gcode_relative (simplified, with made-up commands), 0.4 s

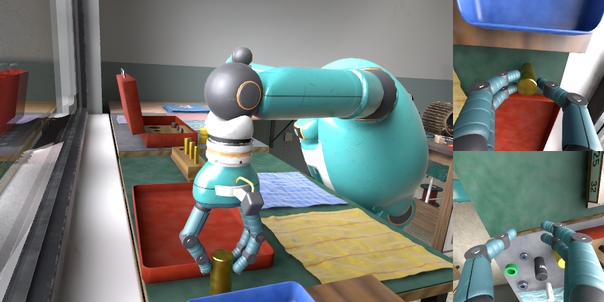R 350 -180 136, 0 0 -100, 100 0 0, 40, tips 0 -29 145, 12 28 147, -12 28 147. L 524 649 80, 1 -1 -100, 98 21 1, 27, tips 0 22 145, 12 -22 146, -12 -23 147. Base. Camera 598 1072 349, -16 -95 -25, -99 15 6

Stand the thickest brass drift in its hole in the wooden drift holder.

T1 G91 G1 X0.0 Y0.0 Z0.0 A0.0 B0.0 C0.0 S39.8
T2 G91 G1 X0.0 Y0.0 Z0.0 A0.0 B0.0 C0.0 S9.6
T2 M100 (thumb) 0.0 -7.5 -2.6
T2 M100 (index) 0.0 5.5 -1.7
T2 M100 (middle) 0.0 4.2 -1.6
